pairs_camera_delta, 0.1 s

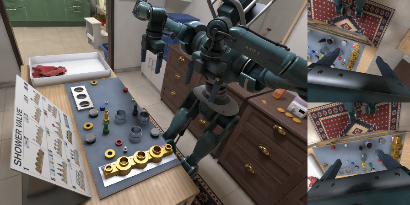R -17 -171 829, -13 79 59, 54 56 -63, 110. L 161 -47 653, -13 79 59, 54 56 -63, 110. Base. Camera 649, 13 -79 -59

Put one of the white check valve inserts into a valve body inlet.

R: position x=+0 y=+0 z=+0 | L: position x=+0 y=+0 z=+0 | base forward=+27 left=+31 turn_left=-0.1
